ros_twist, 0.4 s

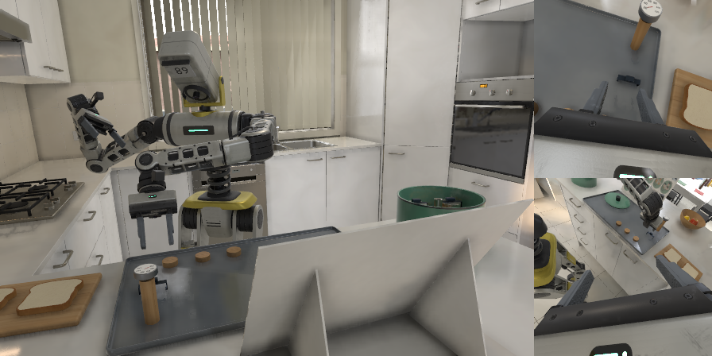R 260 -256 308, 33 76 -56, 91 -11 40, 110. L 580 88 102, 55 33 -77, 52 -85 0, 52. Base. Camera 1267 540 430, -94 -24 -23, -24 97 -4

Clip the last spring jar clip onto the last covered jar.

right_twist: {linear: {x: 0.000, y: 0.000, z: 0.000}, angular: {x: 0.00, y: 0.00, z: 0.00}}
right_gripper: {position: 0.110}
left_twist: {linear: {x: 0.018, y: -0.038, z: -0.013}, angular: {x: -0.01, y: 0.01, z: -0.06}}
left_gripper: {position: 0.052}
cmd_vel: {linear: {x: 0.000, y: 0.000}, angular: {z: 0.000}}
